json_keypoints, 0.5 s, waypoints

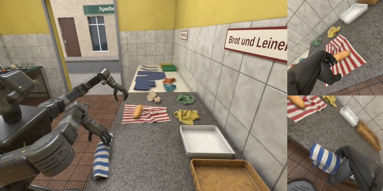R 393 73 63, -12 0 -99, 99 -3 -12, 85, tips 15 -3 125, 21 97 125, 4 96 125, -13 97 122, -27 95 107. L 480 419 143, 0 0 -100, -100 -1 0, 35, tips 15 -22 124, 21 -72 125, 4 -72 125, -12 -72 122, -27 -75 109. Base. Camera 635 -550 604, 2 91 -41, 100 -3 -3
{"right": {"points": [407.2, 72.4, 181.8, 340.5, 74.1, 69.1, 444.7, 71.3, 56.2], "thumb": [14.9, -3.5, 124.5], "index": [21.0, 96.7, 125.4], "middle": [4.1, 96.2, 125.2], "ring": [-12.6, 97.4, 121.9], "little": [-27.3, 95.5, 106.8]}, "left": {"points": [480.6, 418.9, 263.1, 452.7, 419.3, 143.2, 508.0, 419.6, 143.1], "thumb": [15.3, -21.6, 124.4], "index": [21.1, -71.5, 124.9], "middle": [3.7, -72.2, 124.9], "ring": [-12.5, -72.0, 121.9], "little": [-27.4, -74.8, 109.0]}, "base": [0.0, 0.0, 0.000]}

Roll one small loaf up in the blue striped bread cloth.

{"right": {"points": [416.2, 53.8, 163.8, 363.7, 54.1, 43.8, 468.8, 53.6, 43.9], "thumb": [15.0, -3.5, 124.5], "index": [20.9, 97.1, 125.3], "middle": [3.9, 96.8, 125.4], "ring": [-12.5, 97.6, 121.8], "little": [-27.8, 97.4, 105.6]}, "left": {"points": [480.6, 418.8, 263.1, 452.6, 419.2, 143.2, 508.1, 419.5, 143.1], "thumb": [15.3, -21.0, 124.4], "index": [21.1, -71.6, 124.9], "middle": [3.7, -72.3, 124.9], "ring": [-12.5, -72.1, 121.9], "little": [-27.3, -74.9, 108.9]}, "base": [-0.1, -0.1, 0.000]}
